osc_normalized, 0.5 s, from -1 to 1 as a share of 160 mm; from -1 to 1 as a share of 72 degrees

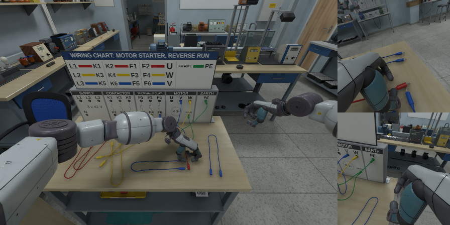R 732 -411 1018, 3 42 -91, 100 -8 0, 12, tips 24 35 133, 26 81 135, 8 54 93. L 618 -110 820, -31 -2 -95, -6 100 -1, 12, tips 24 -35 133, 26 -81 136, 9 -55 93. Base. Head 0 38. Camera 161 0 1520, 79 0 -62, 0 -100 0

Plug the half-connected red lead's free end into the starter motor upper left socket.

[0.000, 0.000, 0.000, 0.000, 0.000, 0.000, 0.79, 0.000, 0.000, 0.000, 0.000, 0.000, 0.000, 0.000, 0.000, 0.000, -0.088, -0.012, -0.118, 0.000, 0.000, 0.018, 0.79, 0.000, 0.000, 0.000, 0.000, 0.000, 0.000, 0.000, 0.000, 0.000, 0.000, 0.000, 0.000, 0.000, 0.000]
